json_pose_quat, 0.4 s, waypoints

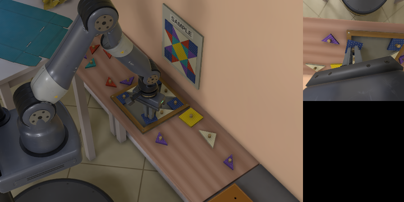R 448 -8 59, 1 0 -100, -51 86 0, 9. Base. Camera -40 -1082 1496, 28 59 -76, 90 -43 -1
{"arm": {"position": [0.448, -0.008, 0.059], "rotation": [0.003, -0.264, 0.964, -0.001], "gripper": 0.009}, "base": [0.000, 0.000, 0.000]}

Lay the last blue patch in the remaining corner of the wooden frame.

{"arm": {"position": [0.437, 0.007, 0.052], "rotation": [0.003, -0.361, 0.932, 0.002], "gripper": 0.000}}
